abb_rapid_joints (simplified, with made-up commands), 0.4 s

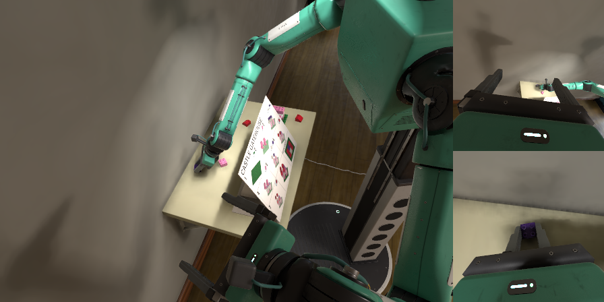R joints 48 28 -99 68 12 -43 -86, 645 -212 23, 58 -7 -81, -12 -99 0, 31. L joints 19 42 29 114 -87 88 -7, 537 421 635, 65 -68 -34, -61 -73 30, 110. Torso joints 916. Base. Camera 491 637 1065, 1 -66 -75, -99 7 -8
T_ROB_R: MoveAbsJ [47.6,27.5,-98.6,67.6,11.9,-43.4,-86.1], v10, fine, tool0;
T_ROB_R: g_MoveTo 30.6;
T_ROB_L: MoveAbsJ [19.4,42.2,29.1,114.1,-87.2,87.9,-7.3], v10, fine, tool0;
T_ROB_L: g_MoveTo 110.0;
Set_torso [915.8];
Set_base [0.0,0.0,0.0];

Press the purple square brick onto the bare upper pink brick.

T_ROB_R: MoveAbsJ [48.7,30.2,-98.2,72.6,12.2,-46.2,-86.0], v60, fine, tool0;
T_ROB_R: g_MoveTo 19.6;
T_ROB_L: MoveAbsJ [19.4,42.2,29.2,114.1,-87.2,87.9,-7.3], v10, fine, tool0;
